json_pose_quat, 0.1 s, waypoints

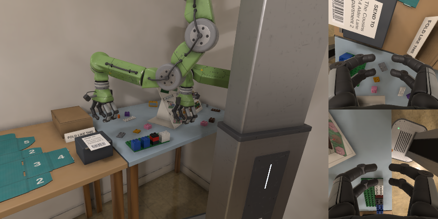R 255 109 86, 0 0 -100, -95 -30 0, 23, tips 19 -19 131, 18 19 130, -18 19 131, -18 -19 131. L 297 483 116, -1 0 -100, 81 59 -1, 32, tips 18 24 131, 18 -24 130, -18 -24 130, -18 24 131. Base. Camera -557 493 467, 89 -31 -34, -31 -95 3
{"right": {"position": [0.255, 0.109, 0.086], "rotation": [0.000, 0.806, -0.591, 0.001], "gripper": 0.023, "thumb": [0.019, -0.019, 0.131], "index": [0.018, 0.019, 0.130], "middle": [-0.018, 0.019, 0.131], "ring": [-0.018, -0.019, 0.131]}, "left": {"position": [0.297, 0.483, 0.116], "rotation": [0.003, -0.452, -0.892, 0.002], "gripper": 0.032, "thumb": [0.018, 0.024, 0.131], "index": [0.018, -0.024, 0.130], "middle": [-0.018, -0.024, 0.130], "ring": [-0.018, 0.024, 0.131]}, "base": [0.000, 0.000, 0.000]}

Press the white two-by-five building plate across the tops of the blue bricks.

{"right": {"rotation": [0.000, 0.806, -0.591, 0.002], "gripper": 0.022, "thumb": [0.019, -0.019, 0.130], "ring": [-0.018, -0.019, 0.130]}, "left": {"position": [0.379, 0.433, 0.097], "rotation": [-0.001, -0.345, -0.938, 0.002], "thumb": [0.019, 0.025, 0.131], "index": [0.018, -0.023, 0.130], "middle": [-0.018, -0.024, 0.131]}}
